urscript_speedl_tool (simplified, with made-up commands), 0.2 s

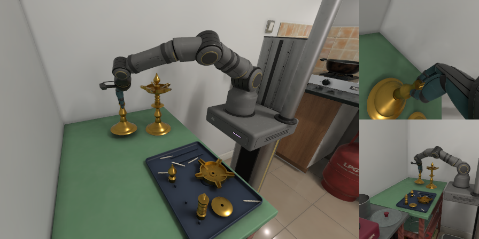R -260 316 705, 1 100 0, -41 0 91, 12, tips 13 26 104, 16 51 105, 4 49 105. Base. Camera 467, 2 48 88, 100 -4 0

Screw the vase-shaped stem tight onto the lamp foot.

speedl(in_tool([-0.005, -0.003, -0.004, 0.00, 0.00, 0.00]), a=5)
rq_move(255)
set_thumb([0.000, 0.000, 0.000])
set_index([0.000, 0.000, 0.000])
set_middle([0.000, 0.000, 0.000])
set_base([0.000, 0.000, 0.00])
